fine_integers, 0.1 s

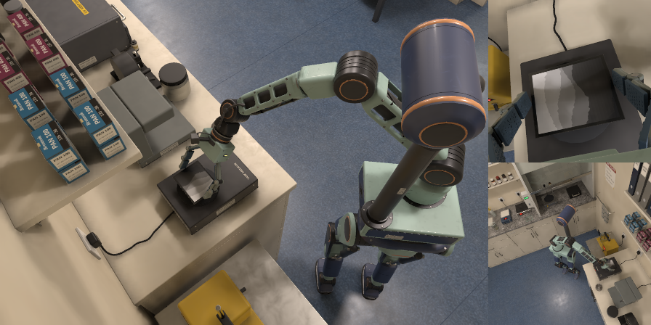R -6 687 124, -44 45 -78, 71 71 0, 124. Camera -539 438 1203, 49 8 -87, 12 -99 -2
-635,68687,12407,-9502,-23061,-3405,12411

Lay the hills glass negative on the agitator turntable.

-626,68587,12207,-9500,-23063,-3395,11469
